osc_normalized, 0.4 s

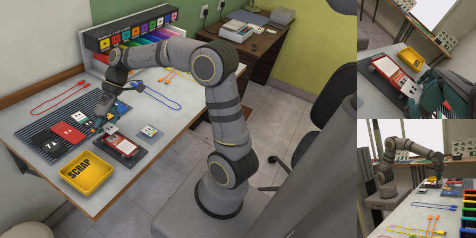R 444 68 39, -10 0 -99, 0 100 0, 24, tips 13 14 91, 14 64 92, 5 38 53. Base. Camera 10 416 586, 35 -65 -67, -82 -56 11

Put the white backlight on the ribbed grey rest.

[0.522, -0.220, -0.008, -0.002, 0.072, 0.004, 0.77, 0.000, -0.012, -0.002, -0.002, 0.007, 0.001, 0.000, 0.000, 0.000, 0.000, 0.000, 0.000]
